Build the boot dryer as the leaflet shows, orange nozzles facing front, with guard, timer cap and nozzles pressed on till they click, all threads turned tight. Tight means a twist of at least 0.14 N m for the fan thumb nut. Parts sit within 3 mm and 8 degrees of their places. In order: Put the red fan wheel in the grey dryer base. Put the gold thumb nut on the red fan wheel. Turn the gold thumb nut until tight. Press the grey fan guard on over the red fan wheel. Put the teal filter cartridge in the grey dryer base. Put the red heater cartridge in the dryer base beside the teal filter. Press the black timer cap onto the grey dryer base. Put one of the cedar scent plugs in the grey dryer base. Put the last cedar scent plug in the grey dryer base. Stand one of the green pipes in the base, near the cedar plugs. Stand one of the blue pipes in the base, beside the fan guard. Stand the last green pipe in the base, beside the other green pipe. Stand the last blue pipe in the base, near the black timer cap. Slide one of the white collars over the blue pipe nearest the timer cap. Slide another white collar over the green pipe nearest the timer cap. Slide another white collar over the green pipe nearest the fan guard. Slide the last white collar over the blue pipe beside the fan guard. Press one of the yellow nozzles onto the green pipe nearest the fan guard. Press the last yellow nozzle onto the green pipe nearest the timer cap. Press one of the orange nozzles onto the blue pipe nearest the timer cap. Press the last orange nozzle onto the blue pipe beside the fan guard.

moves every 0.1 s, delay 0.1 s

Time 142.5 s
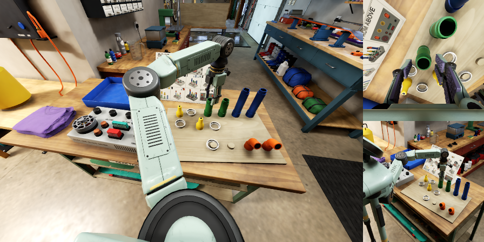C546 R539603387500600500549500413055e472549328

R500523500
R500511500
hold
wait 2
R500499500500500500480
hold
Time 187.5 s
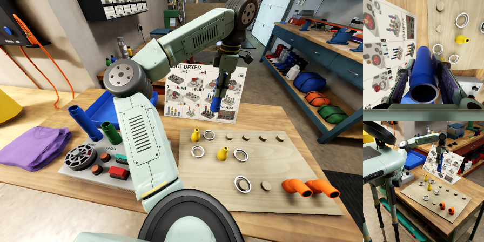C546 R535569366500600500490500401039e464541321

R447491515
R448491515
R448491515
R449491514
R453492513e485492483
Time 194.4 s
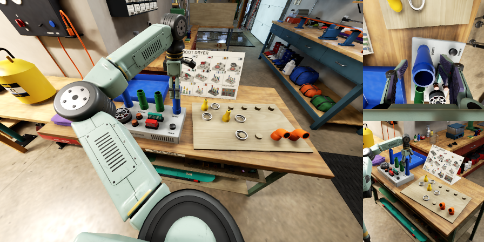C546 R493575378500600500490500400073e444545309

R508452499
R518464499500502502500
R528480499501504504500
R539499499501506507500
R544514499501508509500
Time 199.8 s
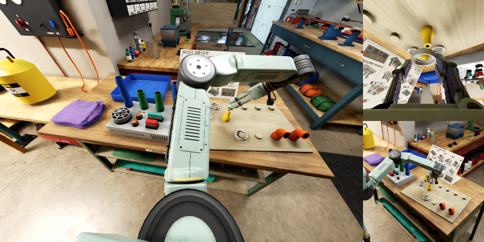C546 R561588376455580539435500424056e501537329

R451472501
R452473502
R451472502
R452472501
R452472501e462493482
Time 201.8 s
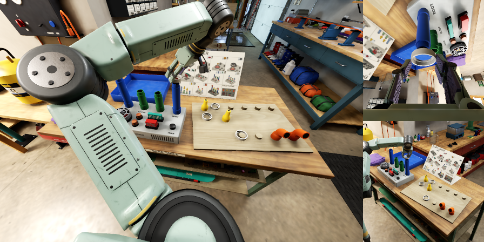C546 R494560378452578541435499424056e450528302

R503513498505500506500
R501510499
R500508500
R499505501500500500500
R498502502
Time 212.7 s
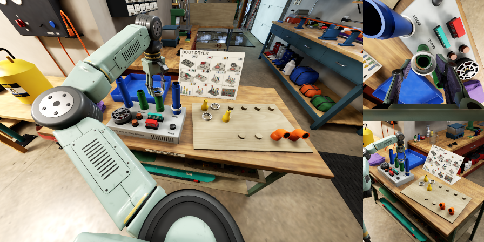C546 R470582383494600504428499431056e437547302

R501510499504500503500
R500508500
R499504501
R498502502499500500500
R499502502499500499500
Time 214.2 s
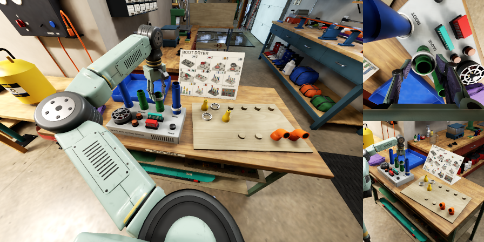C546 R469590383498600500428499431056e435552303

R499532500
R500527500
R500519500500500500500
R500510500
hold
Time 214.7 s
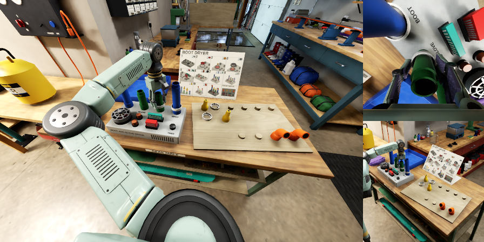C546 R469601383500600499428499431056e433558303

hold
R500501500500500500517
hold
hold
hold
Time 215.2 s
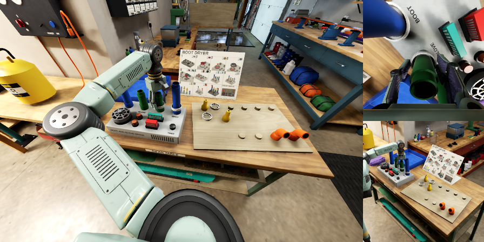C546 R469602383500600499428499431069e433558303

R500499500
hold
R500495500
R500488500500500499500
R500476500
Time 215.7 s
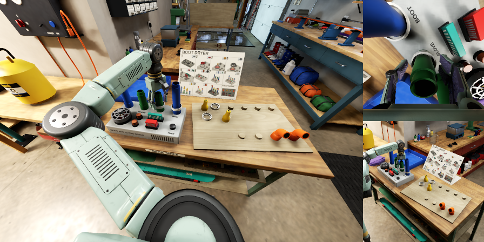C546 R469599383500600499428499431073e434557303

R500463500
R502453500
R506448501
R513448503
R523453506500498500500
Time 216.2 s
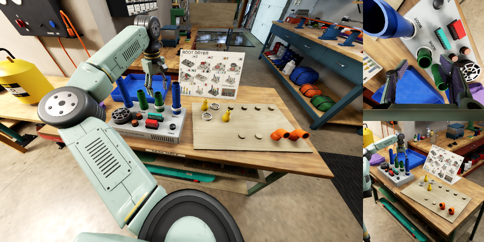C546 R472576384501600499428500431073e440546305

R535461509500496500500
R544470511500495500500
R550477511500494501500
R550482511501494501500
R550492512501493500500
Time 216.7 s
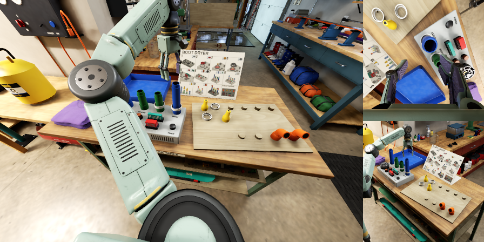C546 R497559389500600500435500424073e458536315

R550506512500493500500
R549520512500493500500
R548528512501493500500
R546532511501494500500
R544533510501494500500
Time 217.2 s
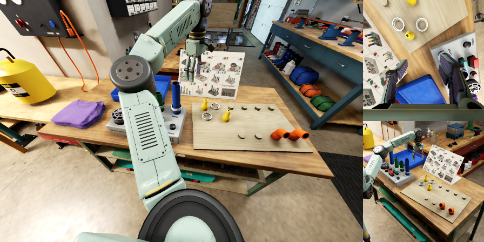C546 R519570395500600500445500417073e473540325

R543534510500494500500
R543534510500494500500
R544535510501495499500
R542535510501495499500
R539539509500496500500
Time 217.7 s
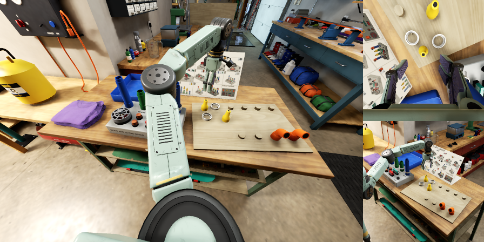C546 R542588400500600500454500411073e487549332

R533544508500497500500
R524546506
R515546504
R508539502
R503527501
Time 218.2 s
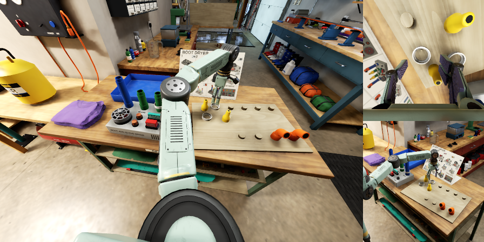C546 R554611403500600499456499410073e494560336

R500515500
hold
hold
hold
hold
hold
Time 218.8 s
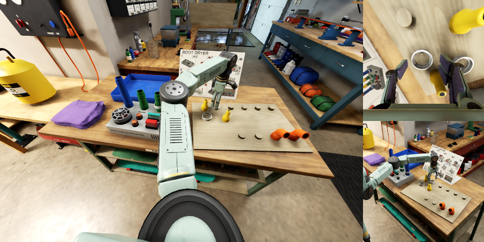C546 R554615403500600500456500410073e493562337

R500502501500498500500
R500505502501496500500
R500511502500495500500
R500514502500494500500
R500514502500496500500
R500511501500498500500
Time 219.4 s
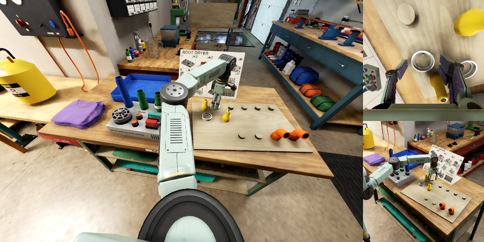C546 R554619404500600500463500407073e493564337

R500506500
hold
R500500500
hold
R500500500500500500480
hold
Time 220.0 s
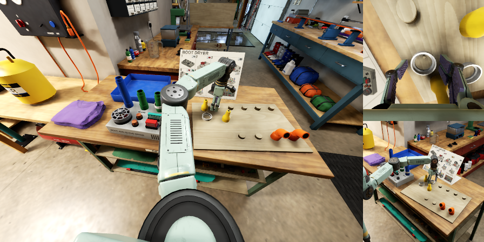C546 R554622404500600500464500407072e493565337

hold
hold
hold
hold
R500499500
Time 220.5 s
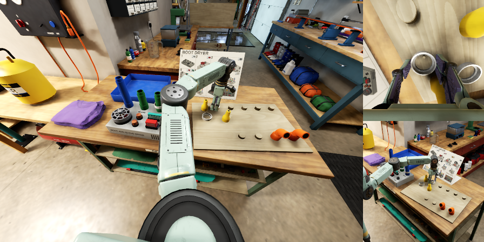C546 R554622404500600500464500407056e493565337

R500492500
R500482500
R499468500
R497456500
R491448499500499500500
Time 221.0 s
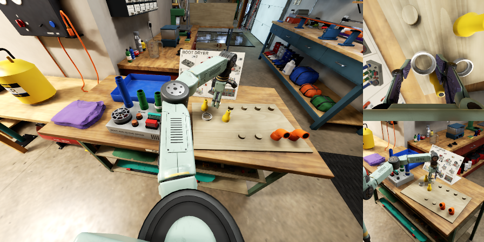C546 R553610404500600500464500407056e494559336

R482447497500498500500
R472451496500496500500
R464456495500495500500
R457461493500493501500
R454465493499492501500
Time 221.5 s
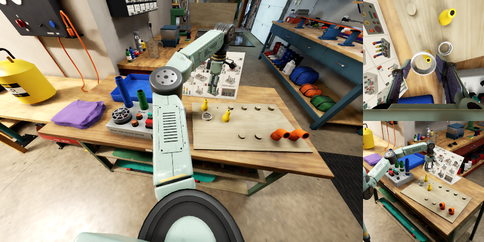C546 R538585402500600501471501404056e486547331

R453467493499491500500
R453467493499490500500
R453468493500490500500
R452468493500490500500
R450472492500489500500
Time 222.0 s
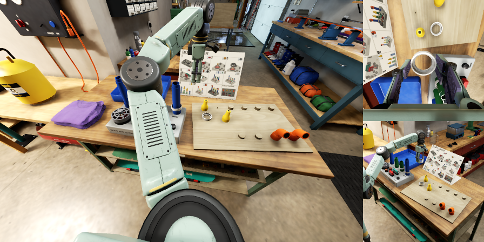C546 R513568398500600501488501401056e472538324

R448477492499488501500
R445485492499487501500
R444494492500487500500
R442502491500488500500
R442507491500488500500
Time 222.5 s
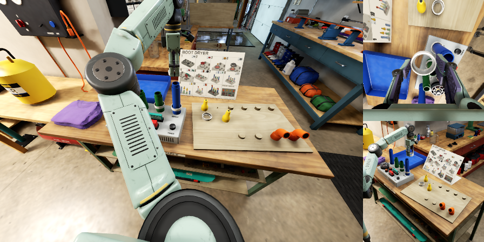C546 R485561393500600500511500401056e458535314

R444512492500488500500
R444514492500489501500
R444515492499490501500
R447515492500491500500
R455521493500494500500
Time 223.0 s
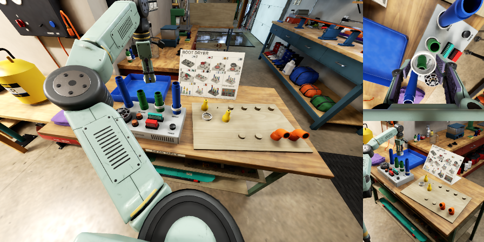C546 R456568389500600500530500404056e444539305

R465526494500497500500
R481524498
R493519499
R499510500
hold
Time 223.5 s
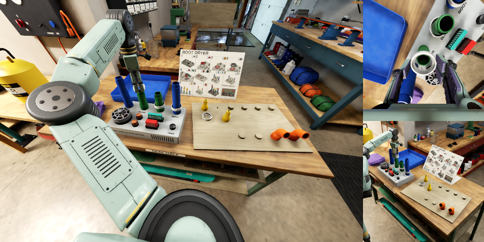C546 R446579388500600500532500405056e438544302

hold
hold
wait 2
R501505500498500503500
R502509501497500506500
R503511501497500508500
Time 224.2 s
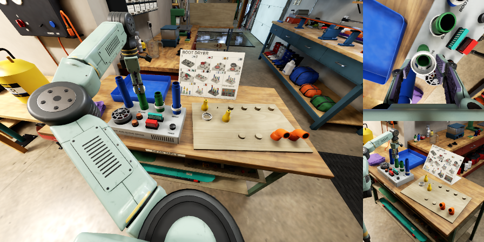C546 R446581388496600498532499405056e439544303

R502511501497500507500e506496504
R501510500498500505500
R500508500
R498504500
R497502500
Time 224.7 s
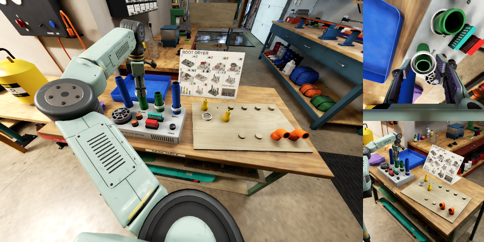C546 R447585388489599495532499405056e440544304

R498501499501500498500
R499503499501500497500
R499504500501500496500
R500504500501500495500
R500503500
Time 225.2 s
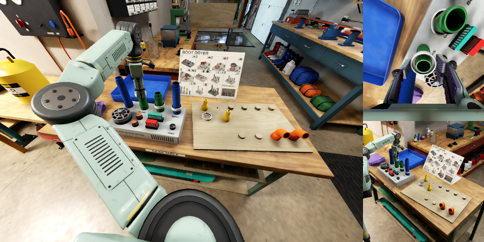C546 R446586388495600497532499405056e438546302

hold
hold
hold
hold
R500507500501500498500
R500515500502500496500
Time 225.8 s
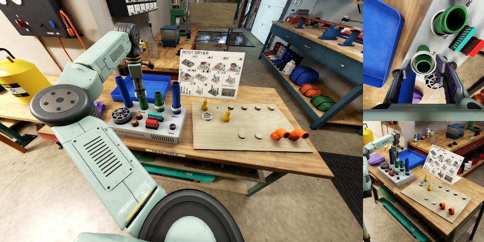C546 R446588388496600498532499405056e437546302

R499526500502500496500
R499532499501500497500
R500529500
R500520500
R500509500
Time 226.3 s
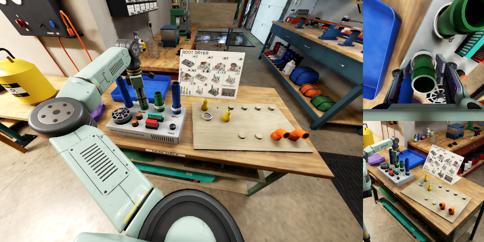C546 R446601388501600499532499405056e432553300

hold
R500501500
hold
R500501500500500500517
hold
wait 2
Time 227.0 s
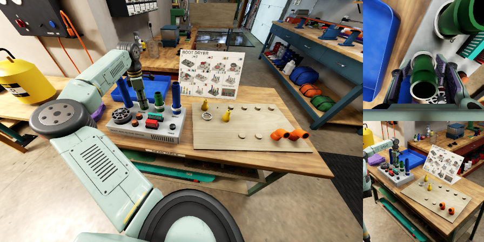C546 R446602388501600499532499405064e432554300

hold
hold
R500498500
R500492500
R500482500501500501500
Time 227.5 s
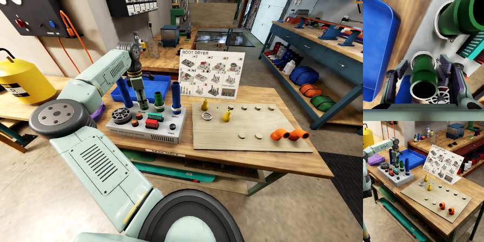C546 R446600388501600499532499405073e432553300

R500468500
R501456500
R505450502
R510452506500501500500
R522464512499505502500
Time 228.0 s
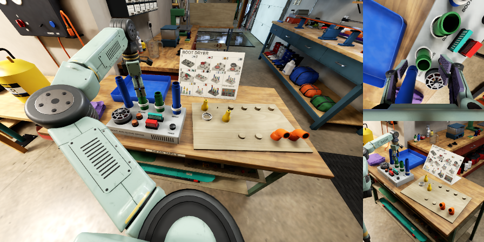C546 R448578389500600500532500405073e439543302

R532481517498509505500
R541499522498513508500
R545510525499516509500
R546515525499518510500
R543514523500517509500
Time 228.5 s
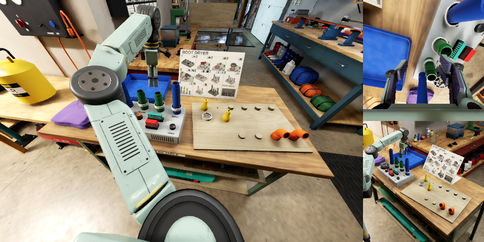C546 R468577400487599499508500400073e456541316

R541513522500517509500
R540512520501517509500
R542512516502518509500
R542512511502518509500
R542512503503517509500
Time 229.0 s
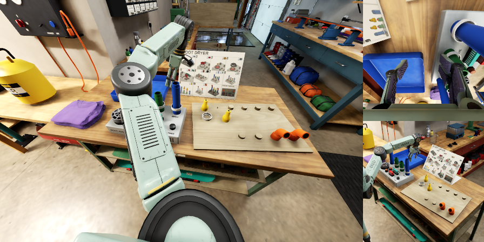C546 R490583409471596507476500403073e470543325

R541512494503517509500
R539513486504517508500
R538514480504517508500
R537515475504517507500
R537517471504517507500
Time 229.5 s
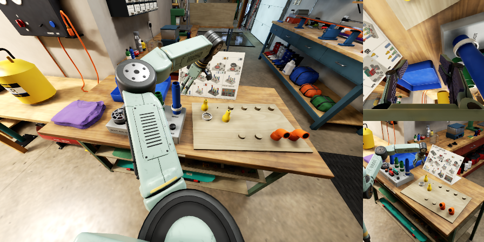C546 R511591401461589524448500415073e470540324

R537518469505517507500e495508501
R540519468506518507500e498511504
R541520468506516506500e505506505
R539520469505514505500e511500505
R533526473503509503500e514506508
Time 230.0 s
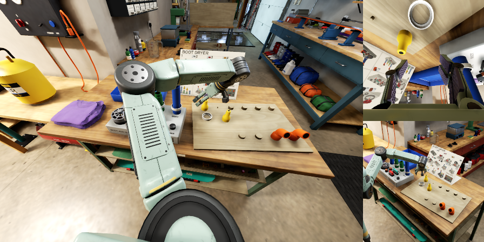C546 R531601385461580545425500434073e471542325

R523531481501504501500
R513529490
R504520497
R500510499
R500504500
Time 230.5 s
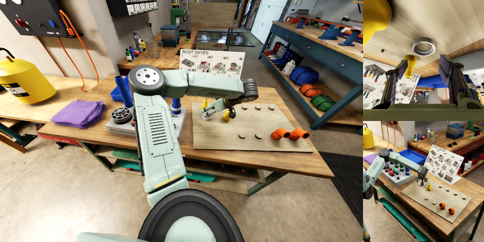C546 R538612380462580547422500437073e475546328

hold
hold
R500502500499502500500
R499505500500504500500
R499510500500506500500
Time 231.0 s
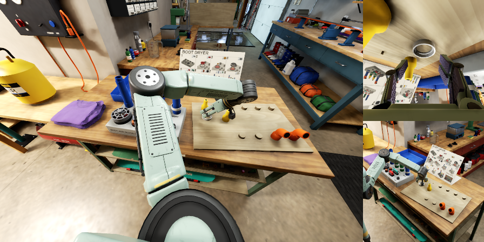C546 R538613380463580548421500439073e474547328

R500514500500506500500
R500514500500504500500
R500512500500502500500
R500507500
hold
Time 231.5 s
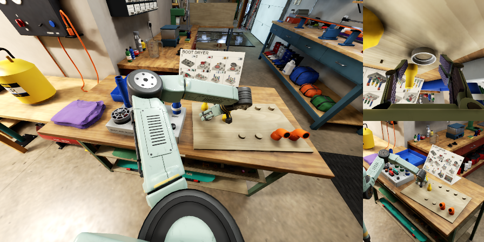C546 R538619380466580550417500444073e473549329

hold
hold
R500499500500500500480
hold
R500500500
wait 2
